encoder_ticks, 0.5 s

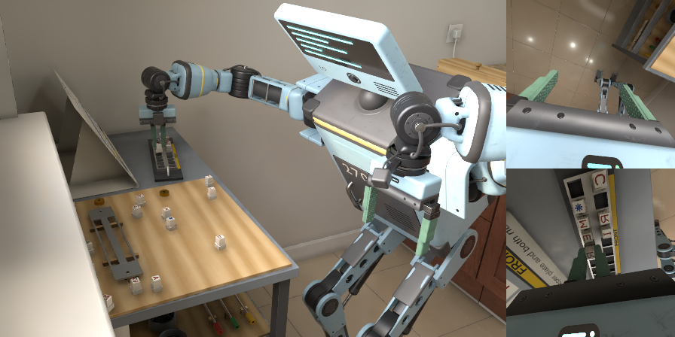R joints 114 86 -72 88 -91 98 -69, 440 -606 61, 1 0 -100, -94 34 -1, 15. L joints 16 127 39 113 128 -90 41, 421 323 229, 0 0 -100, 0 -100 0, 110. Torso joints 289. Base. Camera 1058 786 697, -52 -73 -43, -82 57 3
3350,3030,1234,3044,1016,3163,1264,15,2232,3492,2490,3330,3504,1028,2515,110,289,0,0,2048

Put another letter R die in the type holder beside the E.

3343,3032,1231,3046,1015,3152,1270,0,2232,3492,2490,3330,3504,1028,2515,110,289,0,0,2048
